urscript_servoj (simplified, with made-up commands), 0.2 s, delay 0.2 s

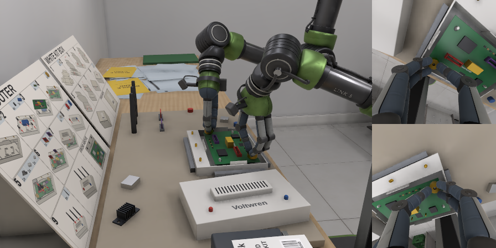R joints -11 4 107 34 -90 125, 484 -81 68, -1 -2 -100, -29 -96 2, 9, tips 0 -13 146, 12 13 147, -12 13 147. L joints -16 -9 121 28 -85 136, 405 77 68, -2 2 -100, 44 -90 -3, 8, tips 0 13 146, 12 -12 146, -12 -11 145. Torso joints 595. Base. Camera 643 804 435, -10 -92 -38, -99 11 -1
right: servoj([-0.1975, 0.0617, 1.8738, 0.5855, -1.5778, 2.1765])
right: rq_move(237)
right: set_thumb([0.000, -0.013, 0.146])
right: set_index([0.012, 0.013, 0.147])
right: set_middle([-0.012, 0.013, 0.147])
left: servoj([-0.2801, -0.1581, 2.1090, 0.4814, -1.4761, 2.3815])
left: rq_move(239)
left: set_thumb([0.000, 0.013, 0.146])
left: set_index([0.012, -0.012, 0.146])
left: set_middle([-0.012, -0.011, 0.145])
set_torso([0.595])
set_base([0.000, 0.000, 0.0000])

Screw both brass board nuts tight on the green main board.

right: servoj([-0.2473, 0.0085, 1.9533, 0.3538, -1.3814, 2.6144])
right: rq_move(238)
right: set_thumb([0.000, -0.014, 0.145])
right: set_index([0.012, 0.012, 0.147])
left: servoj([-0.2331, -0.0868, 2.0496, 0.6753, -1.7443, 1.9907])
left: rq_move(238)
left: set_middle([-0.012, -0.013, 0.148])
set_torso([0.594])
set_base([0.000, 0.000, -0.0001])
